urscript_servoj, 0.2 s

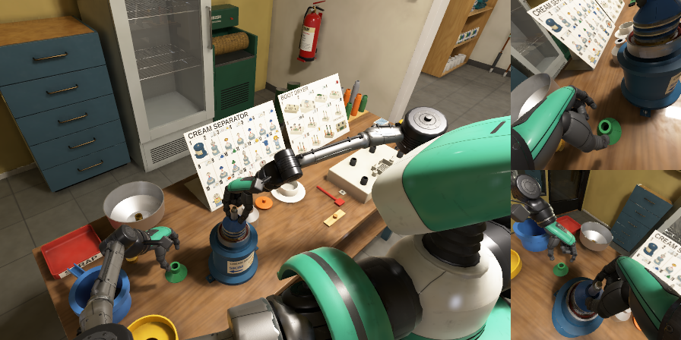R joints 114 5 -104 94 76 -45 70, 456 215 951, -15 22 -96, 82 57 0, 14, tips 15 25 124, 15 65 126, 7 44 66, -10 42 59, -22 41 54. L joints 58 86 -69 94 123 -45 -38, 478 392 816, -13 -22 -97, -86 50 0, 36, tips 15 -11 125, 15 -82 125, 6 -43 74, -10 -40 66, -21 -39 59. Torso joints 219. Camera -80 401 1586, 70 -31 -64, -36 -93 6
servoj([1.9947, 0.0839, -1.8125, 1.6389, 1.3264, -0.7874, 1.2268]) # right
rq_move(217) # right
set_thumb([0.015, 0.025, 0.124]) # right
set_index([0.015, 0.065, 0.126]) # right
set_middle([0.007, 0.044, 0.066]) # right
set_ring([-0.010, 0.042, 0.059]) # right
set_little([-0.022, 0.041, 0.054]) # right
servoj([1.0199, 1.5072, -1.1998, 1.6352, 2.1422, -0.7835, -0.6682]) # left
rq_move(158) # left
set_thumb([0.015, -0.011, 0.125]) # left
set_index([0.015, -0.082, 0.125]) # left
set_middle([0.006, -0.043, 0.074]) # left
set_ring([-0.010, -0.040, 0.066]) # left
set_little([-0.021, -0.039, 0.059]) # left
set_torso([0.219])

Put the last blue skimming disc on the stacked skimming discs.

servoj([1.9969, 0.0840, -1.8086, 1.6362, 1.3338, -0.7917, 1.2200]) # right
rq_move(218) # right
set_index([0.015, 0.066, 0.126]) # right
set_ring([-0.010, 0.041, 0.060]) # right
set_little([-0.021, 0.041, 0.054]) # right
servoj([0.9755, 1.4675, -1.2145, 1.5914, 2.1624, -0.7403, -0.7234]) # left
rq_move(199) # left
set_thumb([0.015, -0.022, 0.125]) # left
set_index([0.015, -0.070, 0.125]) # left
set_ring([-0.010, -0.040, 0.065]) # left
set_little([-0.022, -0.039, 0.059]) # left
